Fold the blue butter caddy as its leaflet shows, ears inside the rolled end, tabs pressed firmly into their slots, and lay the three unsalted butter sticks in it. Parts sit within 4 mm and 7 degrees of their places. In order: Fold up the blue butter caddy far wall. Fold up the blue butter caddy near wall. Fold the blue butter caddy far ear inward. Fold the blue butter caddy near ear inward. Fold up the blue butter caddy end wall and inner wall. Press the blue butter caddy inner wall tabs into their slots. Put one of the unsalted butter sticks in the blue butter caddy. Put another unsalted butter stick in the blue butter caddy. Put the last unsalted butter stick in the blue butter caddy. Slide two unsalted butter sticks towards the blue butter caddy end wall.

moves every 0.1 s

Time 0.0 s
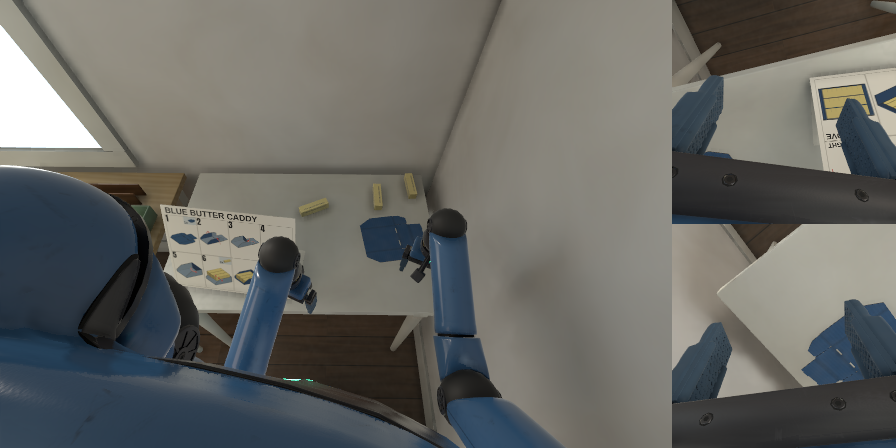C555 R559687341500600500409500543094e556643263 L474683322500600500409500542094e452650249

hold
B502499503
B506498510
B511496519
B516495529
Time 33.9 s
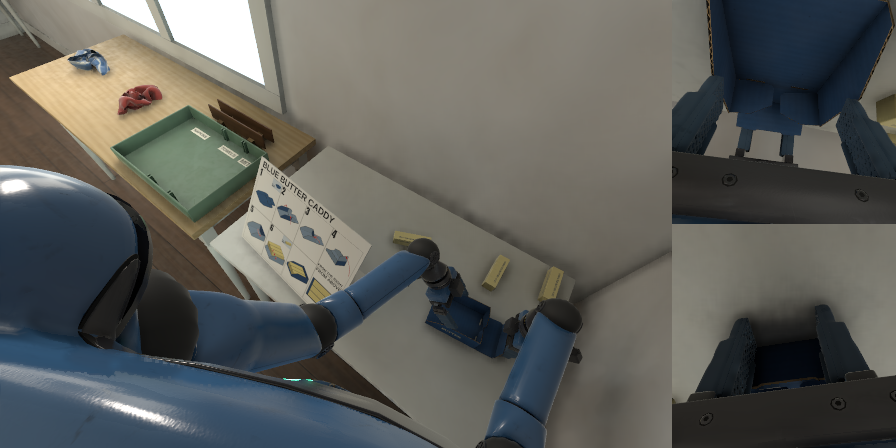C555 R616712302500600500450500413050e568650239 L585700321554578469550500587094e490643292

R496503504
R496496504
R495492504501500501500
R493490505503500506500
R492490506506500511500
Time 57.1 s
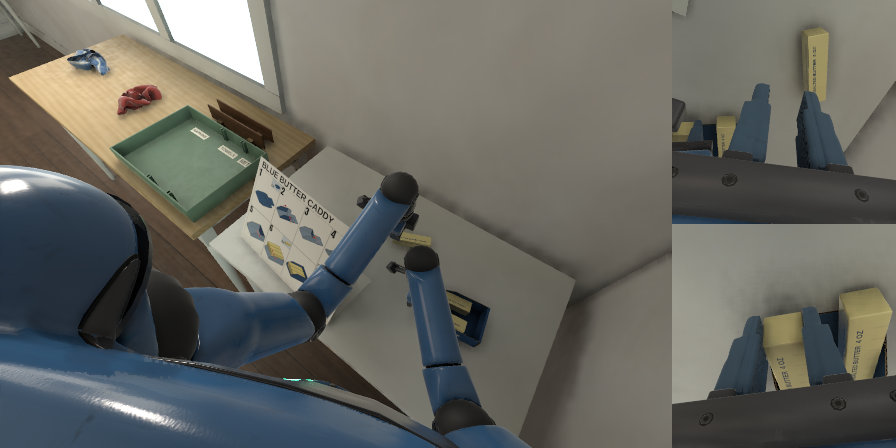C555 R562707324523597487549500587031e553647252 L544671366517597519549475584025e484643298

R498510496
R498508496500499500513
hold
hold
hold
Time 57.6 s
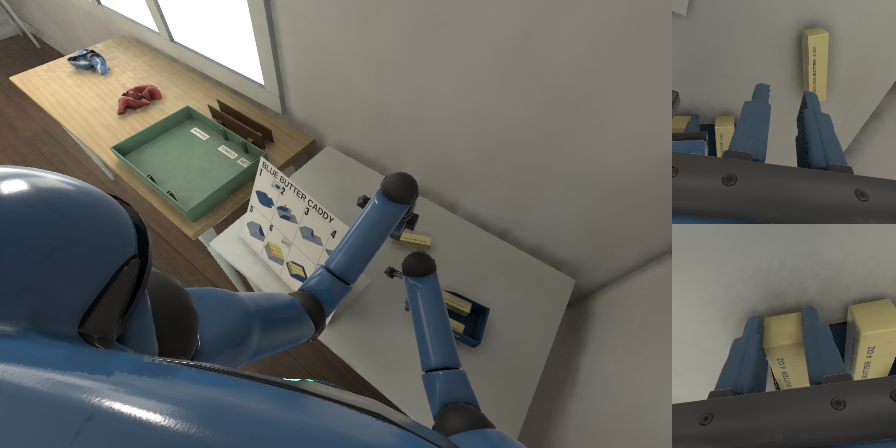C555 R562710323523597488548500588031e553648251 L544671366517597520549475584025e484643298

hold
hold
hold
hold
R498486501 L488503507499495503535
R496472503 L476506516498490506500
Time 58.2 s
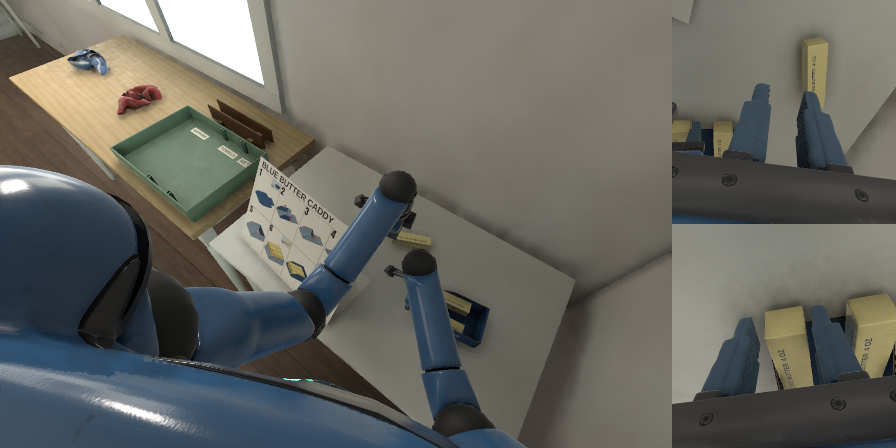C555 R561706323523597487548500588044e553648251 L540672368513597519545477586025e484642299

R496466505 L467509522496487508500
R501467506501498503500 L461510525495485509500
R513480513504493511500 L459511526496484510500
R525494519506489518500 L459510526496483511500
R531501521507487521500 L460510526496483511500
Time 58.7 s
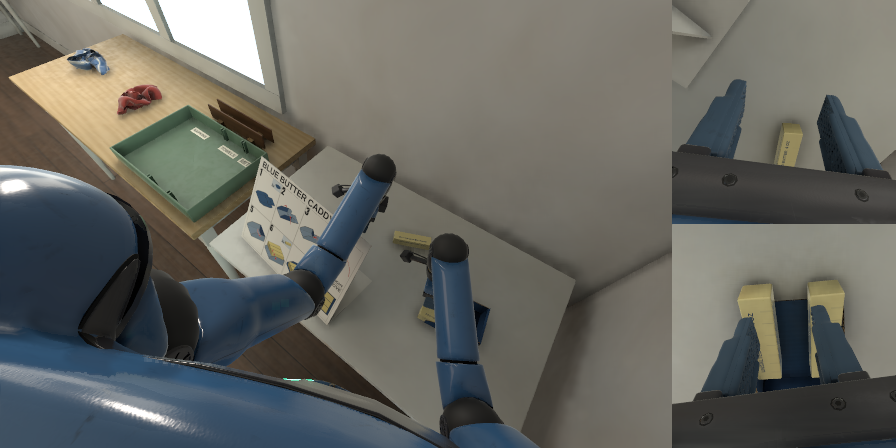C555 R568696330505600496537502593044e557647253 L519678382491599511520491597060e483639308

R531501521508486521500 L460510526496484511500
R526501518507488518500 L461510524495485510500
R519500514506491513500 L463508523496485509500
R510500507503495507500 L469506518497488508500
R503499501501499502500 L478504512498491506500
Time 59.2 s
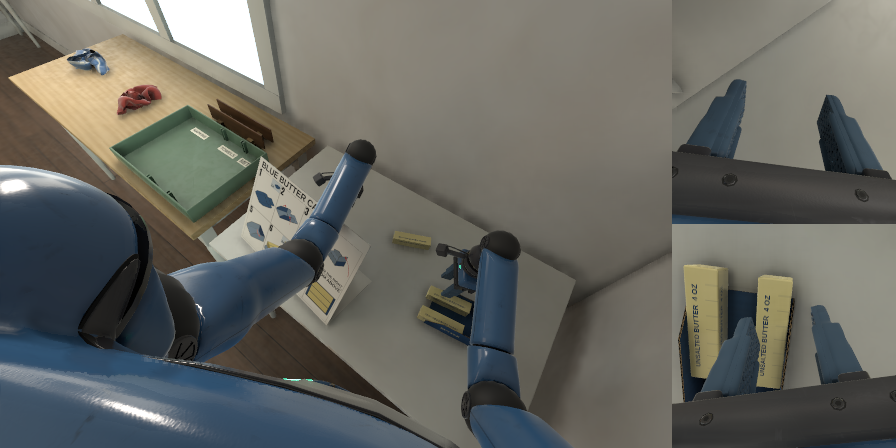C555 R578696337480598504520501598044e566644258 L500683393473596499495500600060e482631321

L488502506
L497500502500499501500
L500499500
R500500500
B500500499
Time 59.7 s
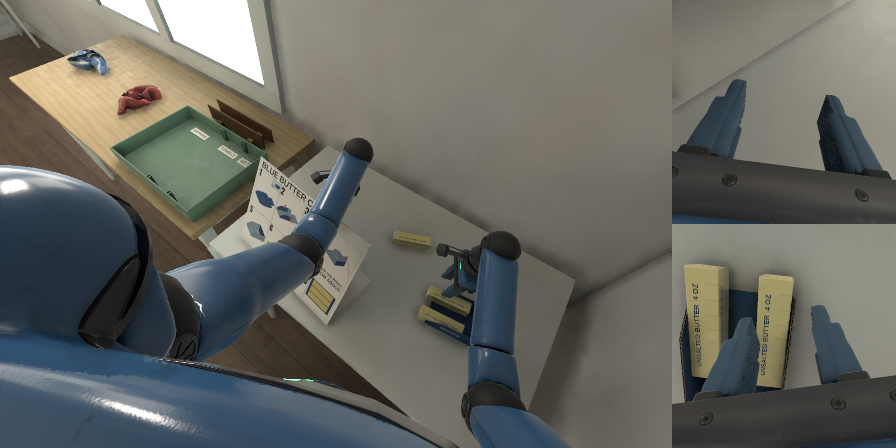C555 R578696337480598504521500598044e566644258 L498683395471596497492500600060e482629323

B500500490
B500499474
B499498457
B499497445
B499497439
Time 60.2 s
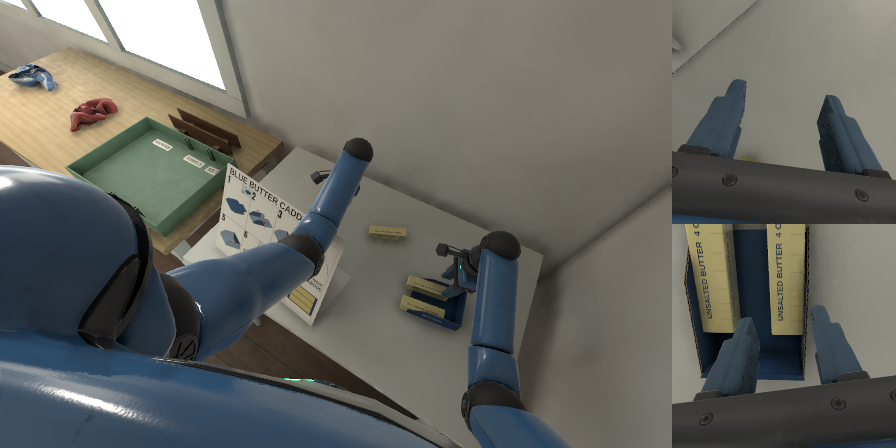C555 R578696337480598504521500598044e565644260 L498683395471596497492500600060e480629323

B500497440
B499497446
B499498459
B500499476
hold
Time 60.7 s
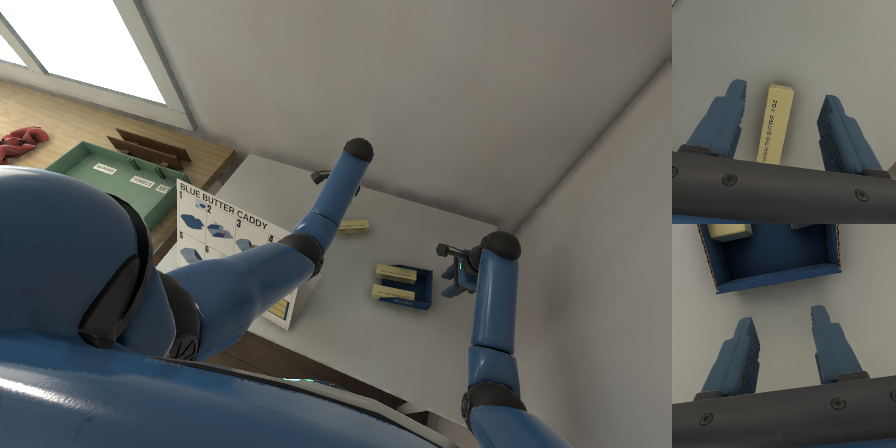C555 R578696337480598504521500598044e566644259 L498683395471596498492500600060e482629324

hold
hold
hold
hold
hold
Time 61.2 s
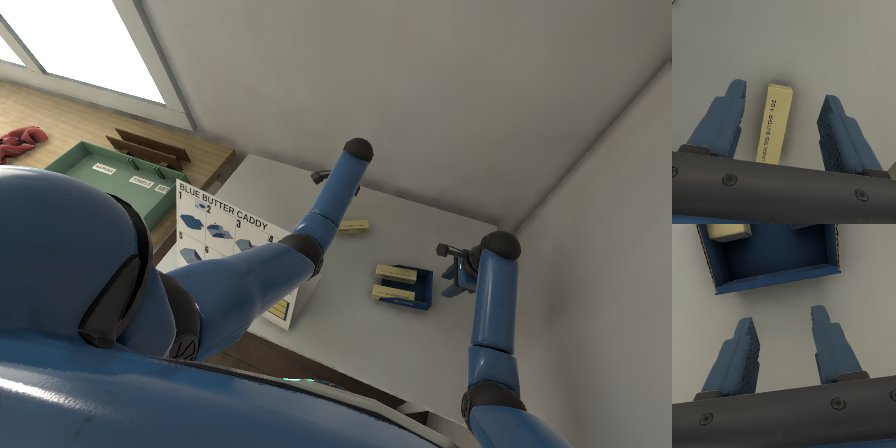C555 R578696337480598504521500598044e566644258 L498683395471596498492500600060e482629323

L500510500
L500521500
L501525500
L501525500500501500500
L501525500
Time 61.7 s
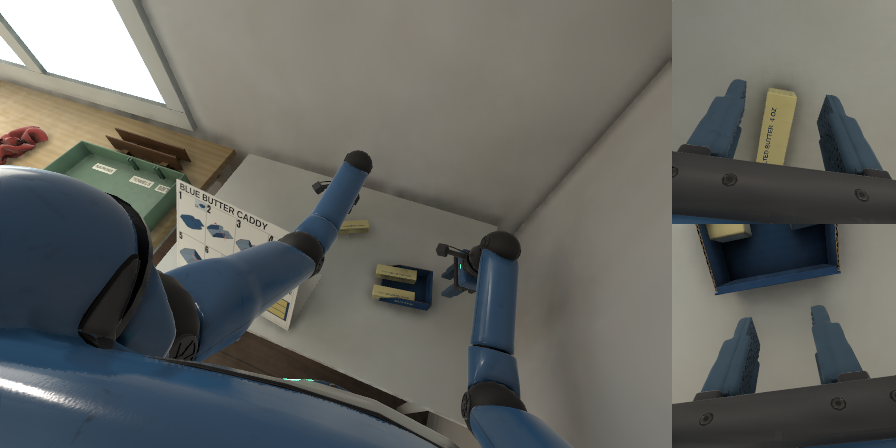C555 R578696337480598504521500598044e566644258 L498695395471596497493501600060e483628324

L501525500
L501525500
L501524501
L501523501501501500500
L501519500
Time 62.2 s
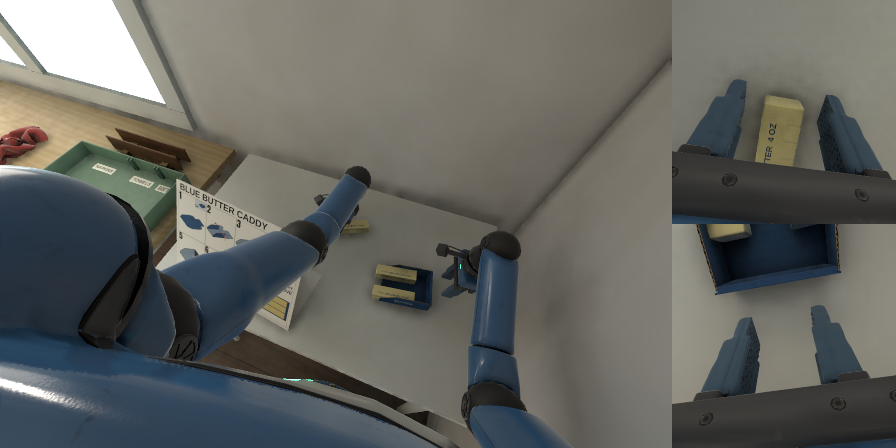C555 R578696337480598504521500598044e566644258 L499708395470596498494500600060e485624328

L501511499
hold
hold
L500500500500500500462
hold
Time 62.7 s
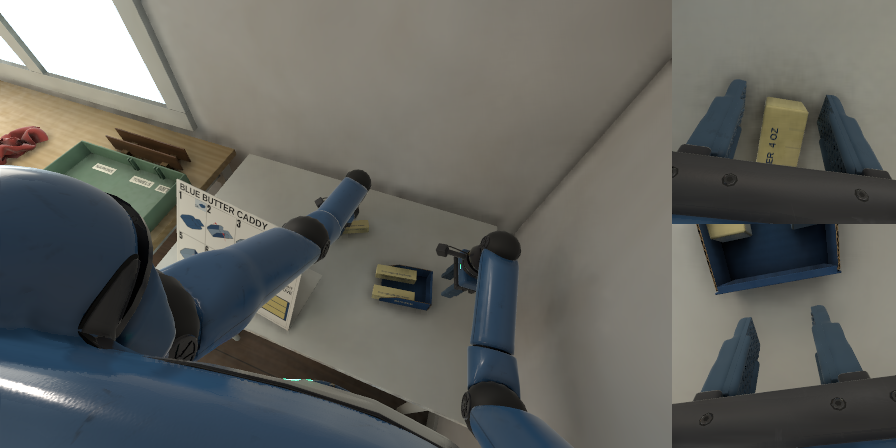C555 R578696337480598504521500598044e566644258 L499710395471596498494500600060e485623329

hold
hold
hold
hold
hold
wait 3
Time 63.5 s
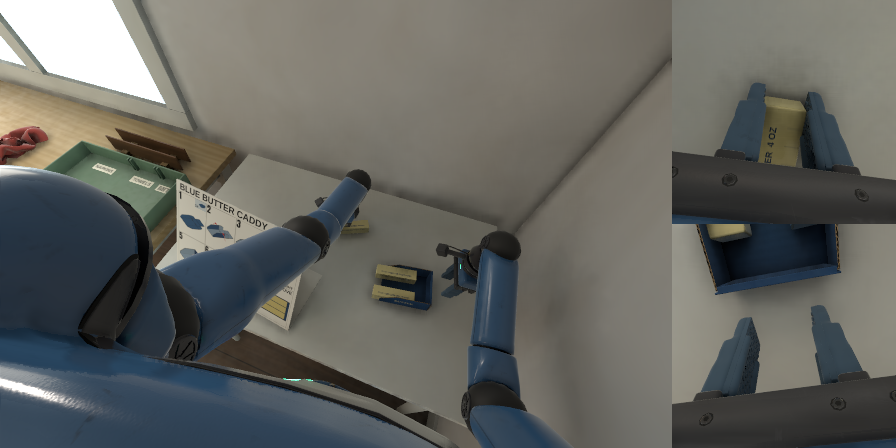C555 R578696337480598504521500598044e566644258 L499710395470596498494500600031e485622329

L500485500
L501470499
L509464494500502499500
L519466488500504500500
L530478479500506501500
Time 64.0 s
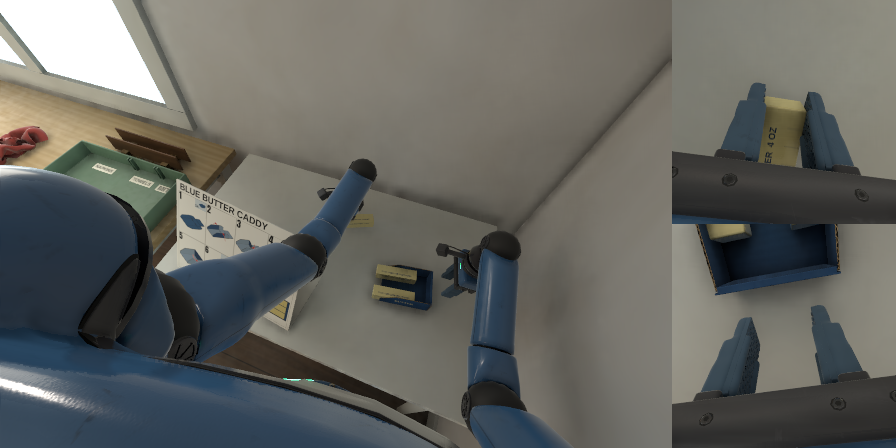C555 R578696337480598504521500598044e566644258 L503697393471596500497500600031e485629322

L536492469500508500500
L533500461500509500500
L527501457499508500500
L521500454499507500500
L516500451500507499500
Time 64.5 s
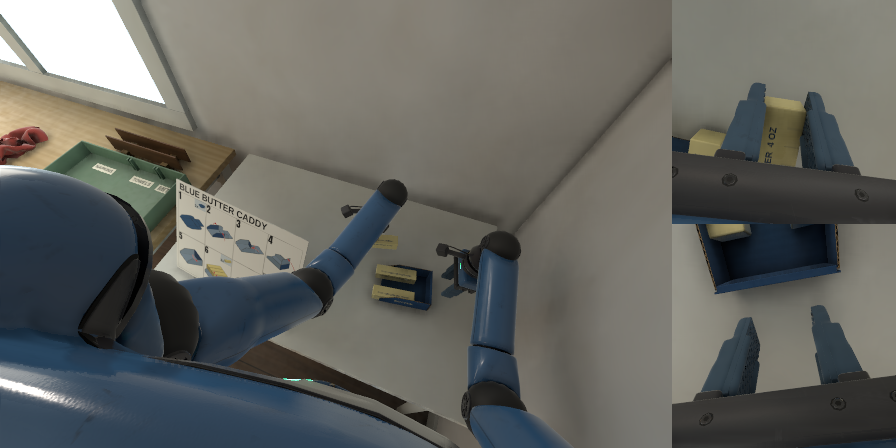C555 R578696337480598504521500598044e566644258 L519695372471595504512500599031e487638306

L512500451500506499500
L510500453499505500500
L507500461499504500500
L505501472499503500500
L503500486
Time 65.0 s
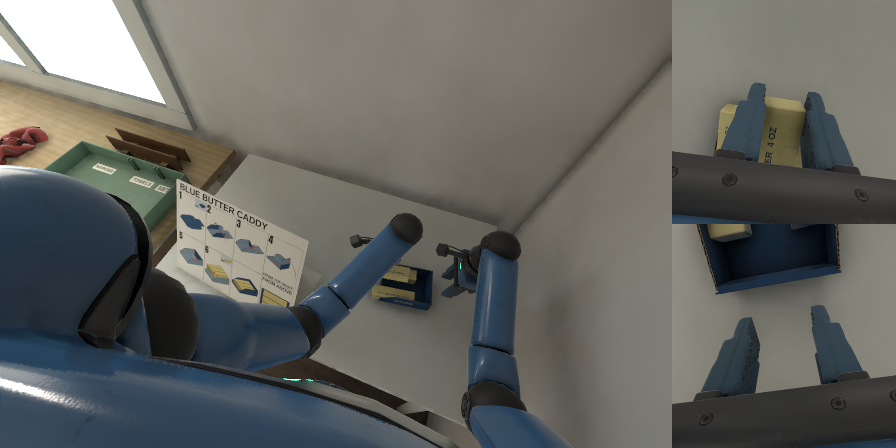C555 R578696337480598504521500598044e566644258 L524695349472596507522500598031e482645291

L500500496500500500500
hold
hold
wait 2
L501499500
L501498500
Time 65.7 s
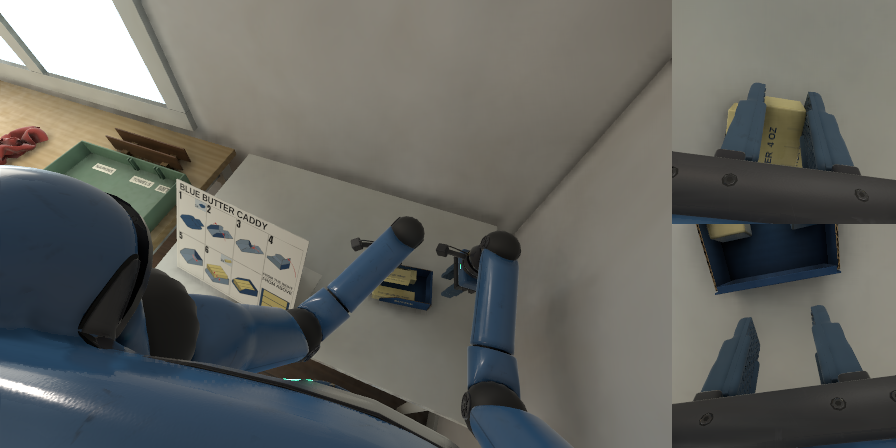C555 R578696337480598504521500598044e566644258 L524695348471596507522500598031e482646291

hold
hold
hold
L500509499
L500518499
